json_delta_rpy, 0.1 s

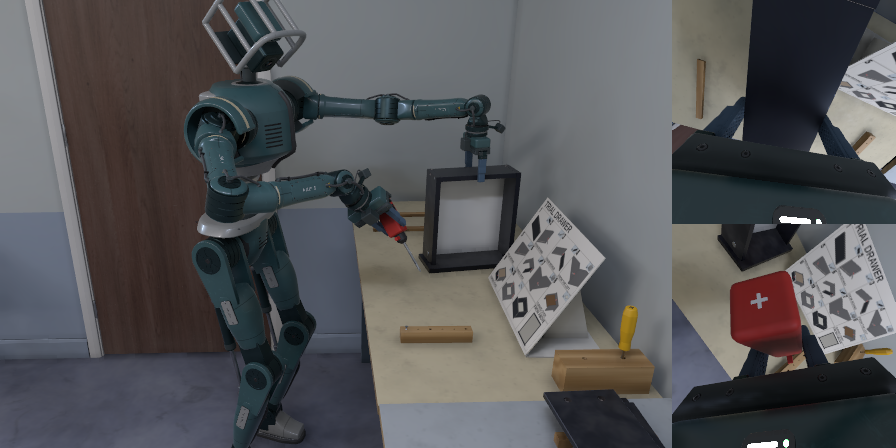R 494 -112 255, 54 53 -66, 78 -1 62, 42. L 636 298 297, 3 1 -100, 50 -87 1, 95. Base. Camera 876 -1517 829, -34 87 -36, 93 36 -1

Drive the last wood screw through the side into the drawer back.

{"right": {"position": {"x": 5.1, "y": -9.4, "z": -1.8}, "rotation": {"roll": 2.0, "pitch": 2.2, "yaw": -2.7}, "grip": 0.29}, "left": {"grip": 0.77}}
